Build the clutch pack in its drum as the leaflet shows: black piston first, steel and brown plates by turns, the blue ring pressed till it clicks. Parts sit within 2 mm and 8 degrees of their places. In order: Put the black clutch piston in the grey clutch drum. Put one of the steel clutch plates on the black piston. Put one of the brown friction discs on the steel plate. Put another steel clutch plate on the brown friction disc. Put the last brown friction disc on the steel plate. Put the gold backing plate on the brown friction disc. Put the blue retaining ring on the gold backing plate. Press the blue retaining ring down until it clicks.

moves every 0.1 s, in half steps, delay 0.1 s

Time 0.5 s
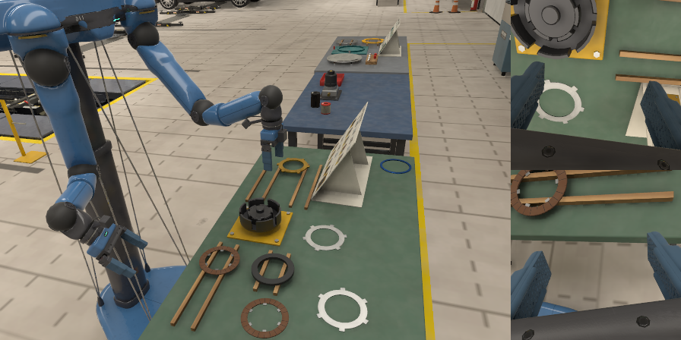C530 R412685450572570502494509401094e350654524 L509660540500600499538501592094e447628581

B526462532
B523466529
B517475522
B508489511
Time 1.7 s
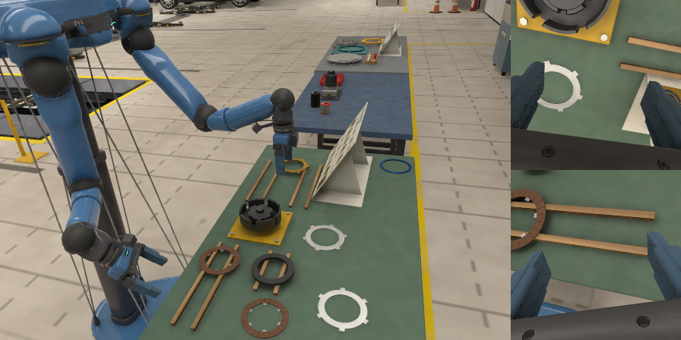C530 R428686435571570509503511401094e359654505 L517661533500600500530500595094e450628571

hold
R519484510500498498470 L504488507492484500470
R542472515499496496500 L514478507482466500500
R564458522497494497500 L521470512474450502500
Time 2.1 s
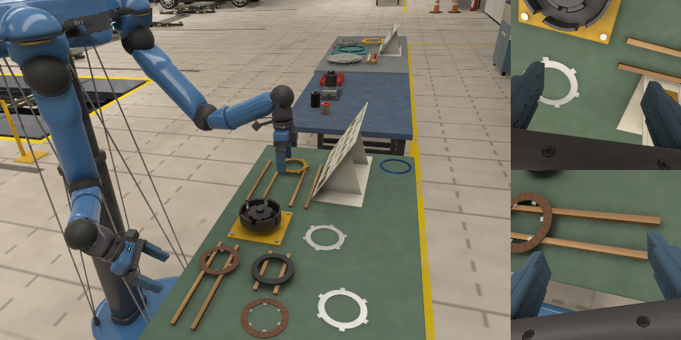C530 R433682439572569510504510401094e359654505 L517659536501600493518507598094e451628574

R579448532497492495500 L524464515468436505500
R582442537496492493500 L525460519463428510500
R582438537496492493500 L525460521462426515500
R582438537498492492500 L523460521462426521500
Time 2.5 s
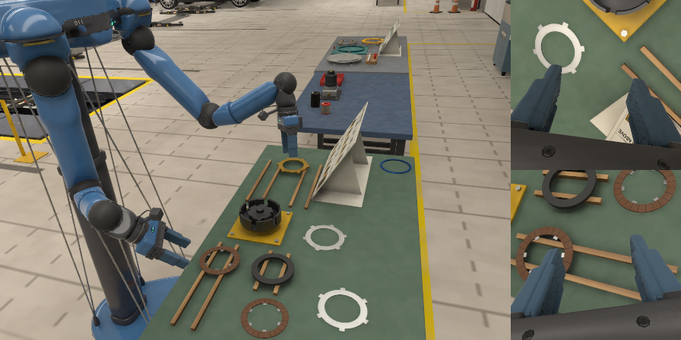C530 R451671446574566512511507401064e361655500 L523650539504595468465531588064e453629582

R584440535498492492500 L523460519461426525500
R583442533498492492500 L525460519459430530500
R583442533498492492500 L525460519458432534500
R584442535497492495500 L525460519457434538500
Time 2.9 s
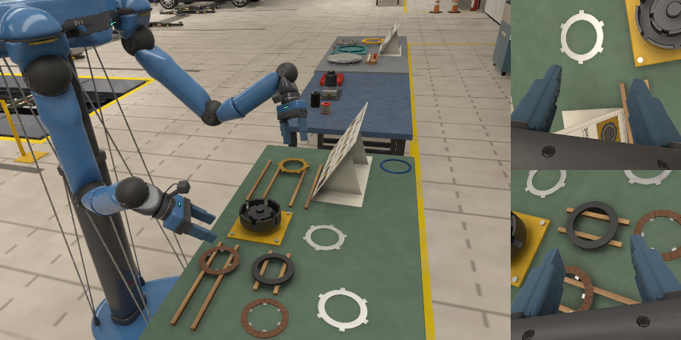C530 R469657453576563516517504402064e370654492 L528641544509582444419539544064e454630590

R584442535497492495500 L525460521458438542500
R582442535498492492500 L525460521459444544500
R577444534498492492500 L523462521459450544500
R561454527497494495500 L518470516465462537500
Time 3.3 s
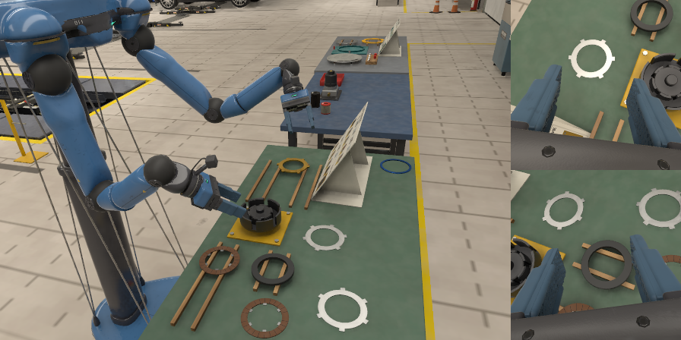C530 R487645461578560519523501403064e383651486 L534633548513565425401514495064e455630598

R543466517497496497500 L513478511475474526500
R522484507 L505488505487488515500
R504494501
R498498500
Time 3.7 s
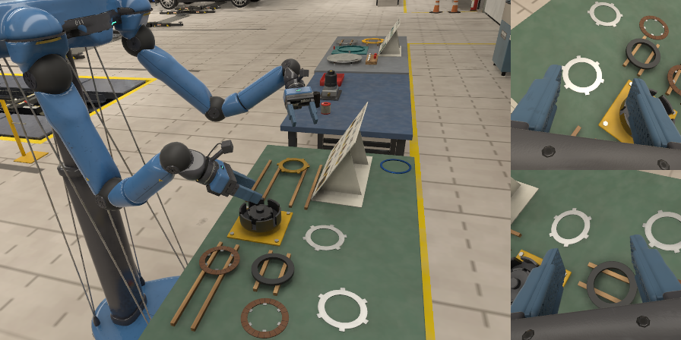C530 R494641464578559520525500403064e388649485 L536630550514557419402499482064e455630600

hold
hold
R500500500
R500500498
hold
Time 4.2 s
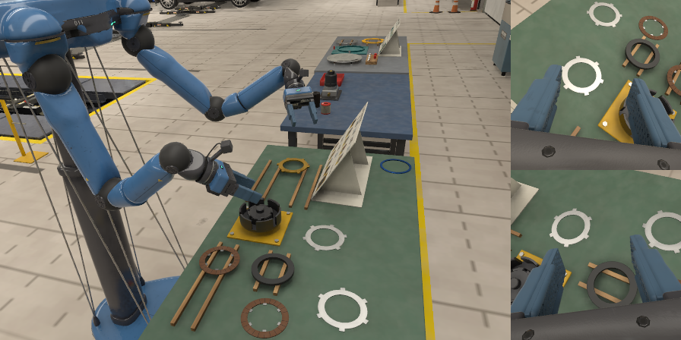C530 R493641464579559520525500403064e388649485 L536630550514557419402500483064e455630600

hold
hold
R500502500 L500502500
R500508500e500510500 L500508500e498510500
R500520500e500522500 L500518500e498522500
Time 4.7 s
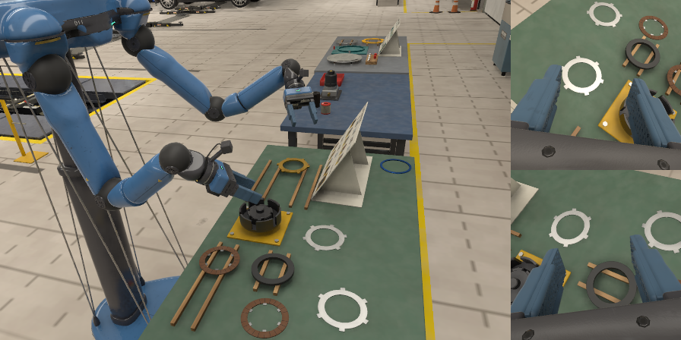C530 R493641463579559520525500403064e388650485 L536630550514557419402500483064e455631600

R500530500e500532500 L500528500e500532500
R500536500e500538500 L500538500e498540500
R500546500e498542500 L500546500e496544501
R500550500e496542501 L500550500e496546501
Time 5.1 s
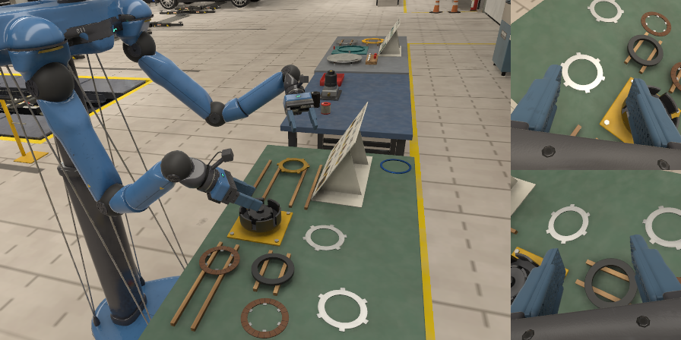C530 R493649463579559520525500403064e388658485 L536638550514557419402500483064e455639600

R500548500e496542501 L500548500e496544501
R498542500e498540500 L498542500e498542500
R498538500e500540500 L498540500e498542500
R500540500e500540500 L500540500e498542500
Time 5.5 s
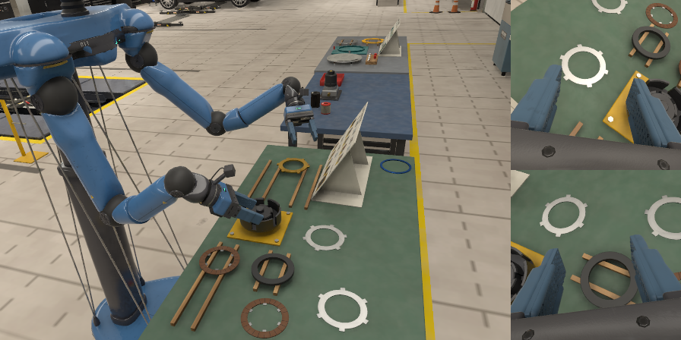C530 R493659464579559520525500403064e388667485 L536648550514557419402500483064e455649600

R500538500e500540500 L500538500e500540500
R500538500e500540500 L500538500e498540500
R500538500e500540500 L500538500e498540500
R500540500e500540500 L500540500e498542500
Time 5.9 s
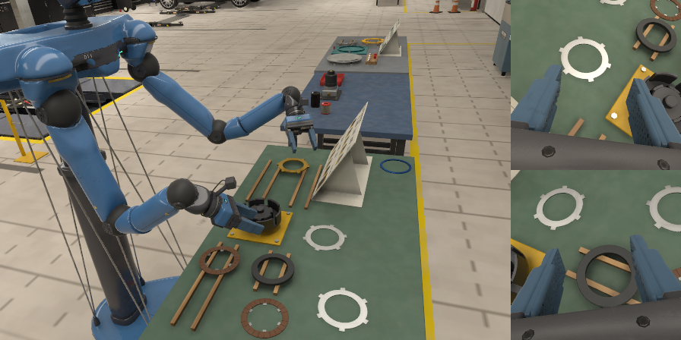C530 R493668463579559520525500403064e388676485 L536657550514557419402500483064e455658600

R500538500e500540500 L498538500e500542500
R498538500e500540500 L498538500e498542500
R498538500e500540500 L500538500e498542500
R500540500e500540500 L500538500e500542500
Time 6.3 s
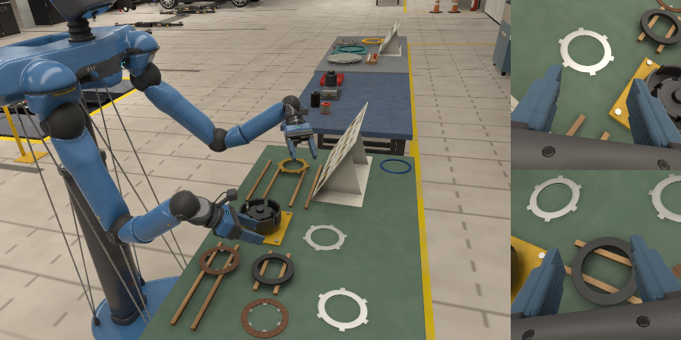C530 R493677464579559520525500403064e388685485 L536666550514557419402500483064e455667600

R500540500e500540500 L500540500e498542500
R500538500e500540500 L500538500e500540500
R500540500e500540500 L500540500e498542500
R500538500e500540500 L500538500e498542500
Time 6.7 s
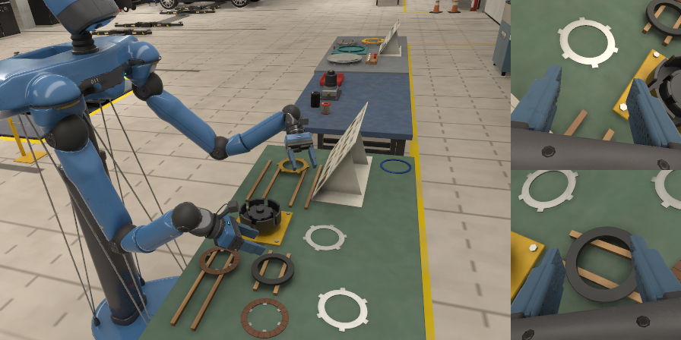C530 R493686463579559520525500403064e388694485 L536675550514557419402500483064e455676600

R498538500e500540500 L500538500e498542500
R498534500e502540498 L500534500e500540500
R500528500e505538497 L500526500e502538500
R500516500e503524497 L500516500e502524500
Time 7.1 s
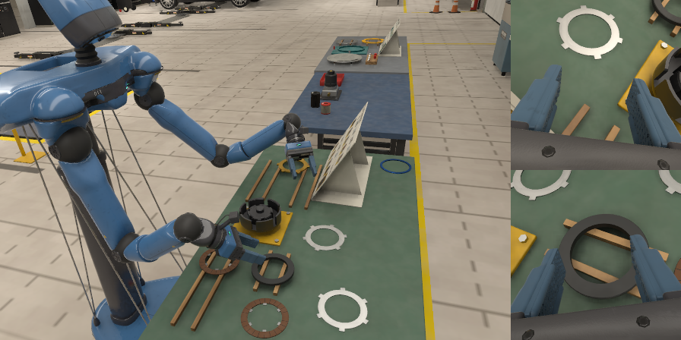C530 R493694464579559520525500403064e388703485 L536683550514557419402500482064e455684600

R500506500
hold
hold
hold
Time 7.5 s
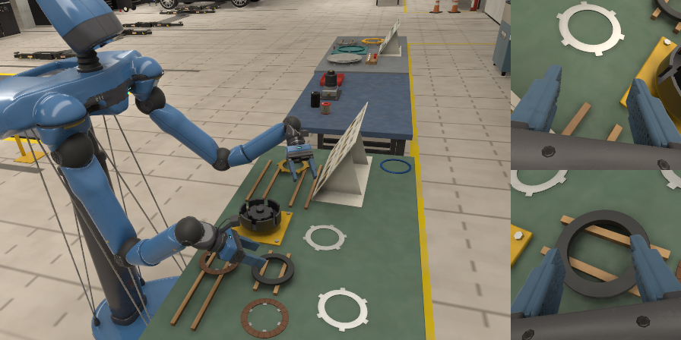C530 R493696463579559520525500403064e388704485 L536684550514557419402500483064e455685600

hold
R513512503
R528522506
R541534509
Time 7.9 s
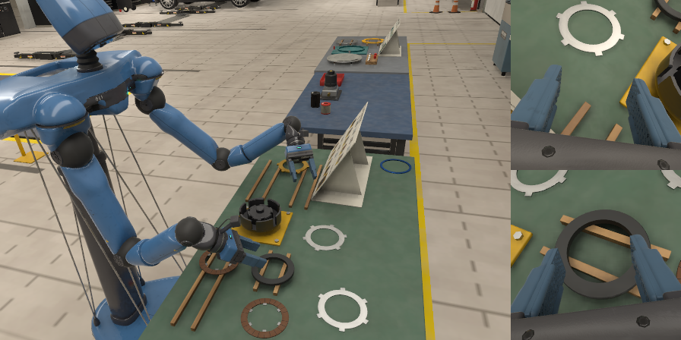C530 R496697464579559520525500403064e389704485 L536685550514557419402500483064e455685600

R547542510
R534542507
R515538503500498498512
R504526501 L498500500
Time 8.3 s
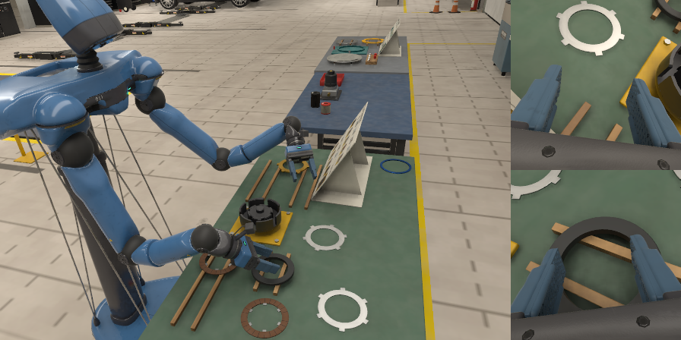C530 R504706466578559520525500403064e391703486 L536685550514557419402500483064e455685600

R500510500
hold
hold
R500502500
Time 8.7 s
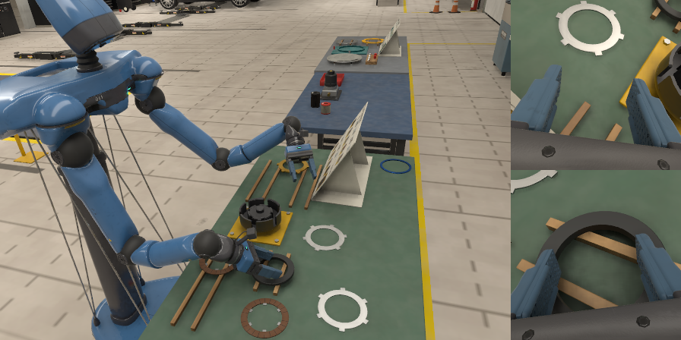C530 R504708466579558521526500403074e391703486 L536685550514557419402500483064e455685600

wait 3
R498478502
R499452513
R495434542500494500500
R490432572500490500500
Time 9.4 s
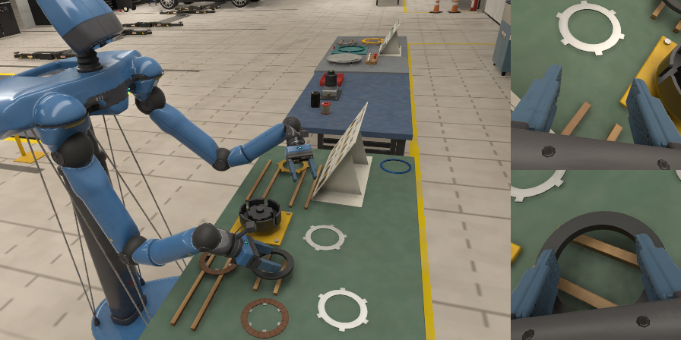C530 R503700470578558522527500404074e393703486 L536685550514557419402500483064e455685600

R487438587500488500500
R487446595500486500500
R488458601502486500500
R486470604502484500500
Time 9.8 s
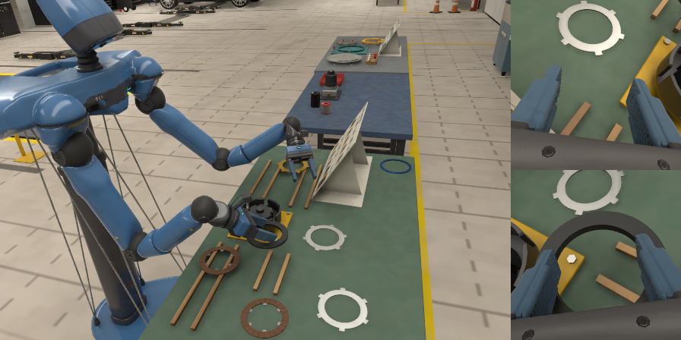C530 R501688491576558529536500407074e395703490 L536685550514557419402500483064e455685600

R485482608500482500500
R484490610500482500500
R483496608500482500500
R486500602500482500500
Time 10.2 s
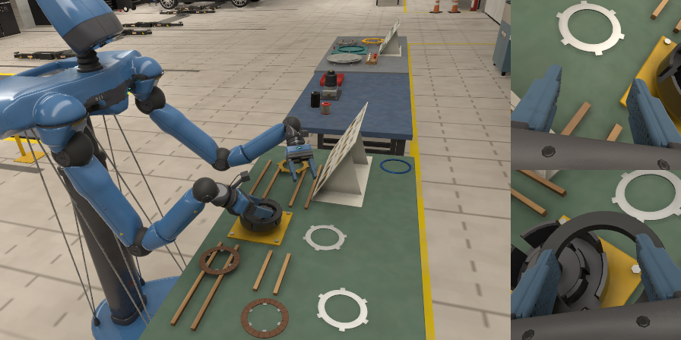C530 R497686515571559539548500412074e395703497 L536685550514557419402500483064e455685600

R490512574502488500500
R493522543502492500500
R496516517
hold
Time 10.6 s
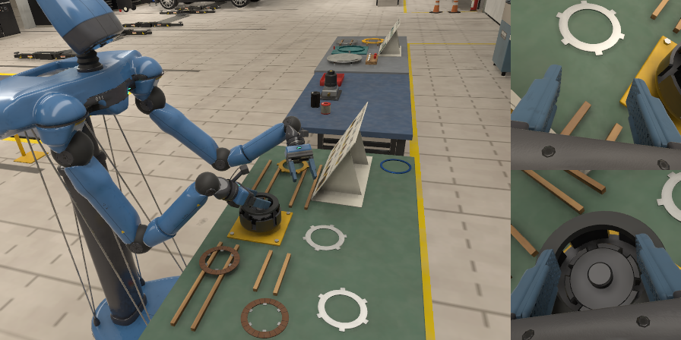C530 R496689526568558544554500416074e392704500 L536685550514557419402500483064e455685600

hold
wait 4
R500498500
hold
hold
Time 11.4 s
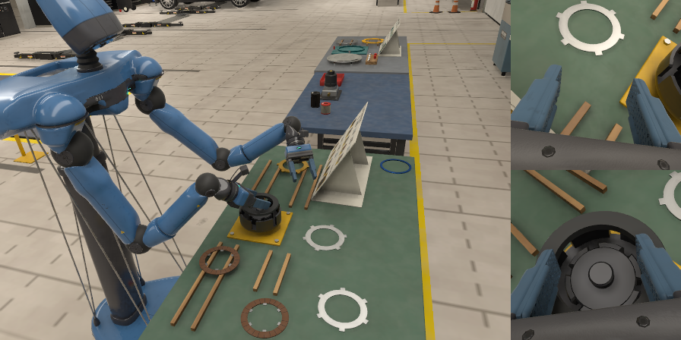C530 R496689526568558544554500416074e393704500 L536685550514557419402500483064e455685600

R498508500
R498520500
R498522500
R498518500
R498516500
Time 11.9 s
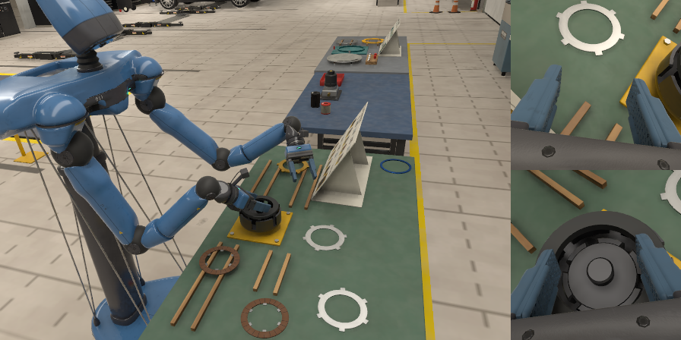C530 R496693526568558544554500416074e390705500 L536685550514557419402500483064e455685600

R500516500500500500490
R500512500
R500506500
hold
